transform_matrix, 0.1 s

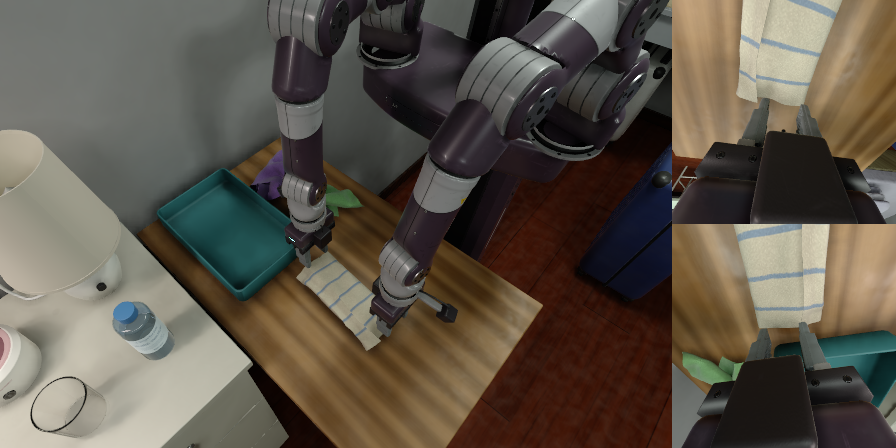R 398 -96 45, -1 0 -100, 100 1 -1, 42. L 403 126 44, -1 0 -100, -100 0 1, 41. Base. Camera 706 275 790, -43 -42 -80, -68 73 -2
right matrix: -0.007 1.000 -0.011 0.398 1.000 0.007 0.000 -0.096 0.000 -0.011 -1.000 0.045; gripper: 0.042
left matrix: -0.001 -1.000 -0.007 0.403 -1.000 0.001 -0.001 0.126 0.001 0.007 -1.000 0.044; gripper: 0.041
base: 0.000 0.000 0.000

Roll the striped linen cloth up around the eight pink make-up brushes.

right matrix: 0.001 1.000 -0.004 0.396 1.000 -0.002 -0.003 -0.088 -0.003 -0.004 -1.000 0.032
left matrix: -0.001 -1.000 -0.007 0.403 -1.000 0.001 -0.001 0.117 0.001 0.007 -1.000 0.031
